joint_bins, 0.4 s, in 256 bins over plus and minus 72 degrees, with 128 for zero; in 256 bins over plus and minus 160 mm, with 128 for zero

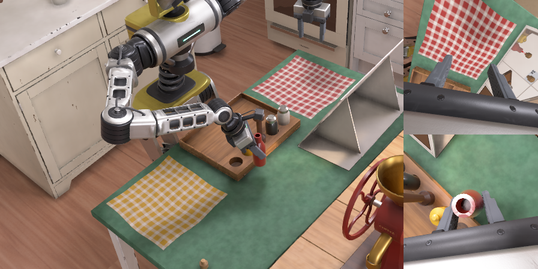R joints 94 47 -105 115 -101 48 16, 451 -90 111, 29 41 -86, 82 -57 0, 40. L joints 135 91 -119 126 -81 104 -39, 301 372 211, -1 0 -100, 97 26 0, 64. Torso joints 432. Base. Camera 1312 -1004 1320, -58 47 -67, 71 70 -12

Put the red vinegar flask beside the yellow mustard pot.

130 147 123 153 120 128 129 69 128 128 128 128 128 128 128 147 127 128 128 128
